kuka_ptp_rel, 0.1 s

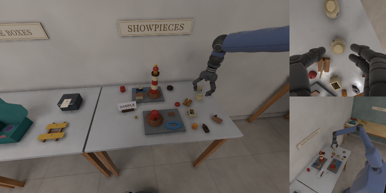R joints 115 45 -129 94 -68 16 -102, 813 -406 82, 0 0 -100, -53 -85 0, 64, tips 0 -44 176, 15 42 178, -15 43 178. Torso joints 630. Base. Camera 139 -3 650, 72 4 -69, 5 -100 0

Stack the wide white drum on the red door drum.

PTP_REL {A1 0.00, A2 -0.06, A3 -0.20, A4 0.06, A5 0.25, A6 0.05, A7 -1.95}
GRIP(64.8)
